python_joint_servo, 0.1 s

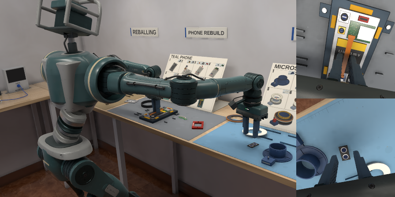R joints 82 80 -86 68 -89 85 -2, 409 -614 881, 0 1 -100, 19 98 1, 34. L joints 84 1 -94 84 -96 86 84, 412 -78 856, 0 0 -100, 0 -100 0, 15. Torso joints 348. Base. Camera -542 -1112 1380, 63 72 -31, 73 -67 -8
right.servo_j([1.424, 1.403, -1.505, 1.184, -1.552, 1.488, -0.032])
right.gripper.move(0.034)
left.servo_j([1.465, 0.024, -1.633, 1.474, -1.669, 1.496, 1.460])
left.gripper.move(0.015)
torso.move(0.348)
base.move(0.000, 0.000, 0.000)

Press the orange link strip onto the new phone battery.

right.servo_j([1.422, 1.403, -1.506, 1.184, -1.552, 1.485, -0.032])
left.servo_j([1.467, 0.025, -1.632, 1.475, -1.668, 1.498, 1.460])
left.gripper.move(0.024)
